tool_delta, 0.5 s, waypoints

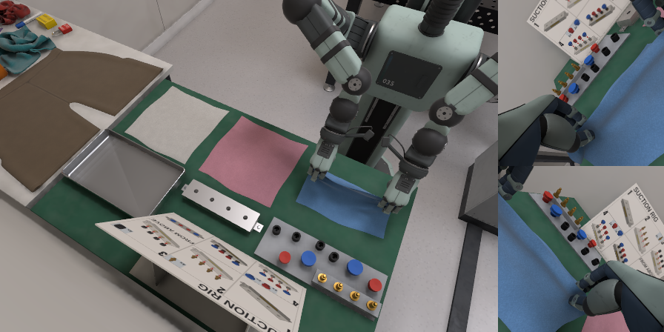R 200 733 420, 1 100 1, -50 1 -87, 2, tips 11 34 104, 18 44 106, 3 53 106, -10 42 103. L 356 731 328, 0 100 -1, 50 1 87, 1, tips 12 -31 104, 17 -44 105, 3 -45 105, -11 -40 102. Base. Camera 802, -1 85 52, 100 1 0

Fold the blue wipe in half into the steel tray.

R500500491500500500498t502501500i500497499m500500500r500500500 L500500491500500500499t500499500i500501500m500500500r500499500 B500500500
